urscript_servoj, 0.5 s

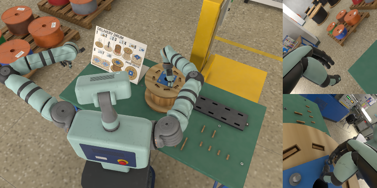R joints 87 41 -90 63 -119 141 -30, 477 -212 193, -1 1 -100, -97 -25 1, 9, tips 15 24 90, 14 55 92, 6 37 62. L joints 101 93 -86 126 122 -128 161, 398 377 348, 0 0 -100, -41 -91 0, 27, tips 13 -20 104, 18 -59 105, 3 -59 105. Torso joints 346. Base. Camera -375 -200 1289, 56 11 -82, 17 -99 -1
servoj([1.5238, 0.7105, -1.5686, 1.1041, -2.0731, 2.4604, -0.5231]) # right
rq_move(226) # right
set_thumb([0.015, 0.024, 0.090]) # right
set_index([0.014, 0.055, 0.092]) # right
set_middle([0.006, 0.037, 0.062]) # right
servoj([1.7567, 1.6257, -1.4942, 2.1931, 2.1374, -2.2381, 2.8105]) # left
rq_move(171) # left
set_thumb([0.013, -0.020, 0.104]) # left
set_index([0.018, -0.059, 0.105]) # left
set_middle([0.003, -0.059, 0.105]) # left
set_torso([0.346])
set_base([0.000, 0.000, 0.0000])

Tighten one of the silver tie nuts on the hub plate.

servoj([1.6822, 0.7676, -1.7709, 1.5698, -2.3348, 2.1872, -1.1018]) # right
set_thumb([0.014, 0.024, 0.090]) # right
servoj([1.7528, 1.6242, -1.4945, 2.1933, 2.1331, -2.2341, 2.8098]) # left
set_torso([0.347])
set_base([0.000, 0.000, 0.0005])
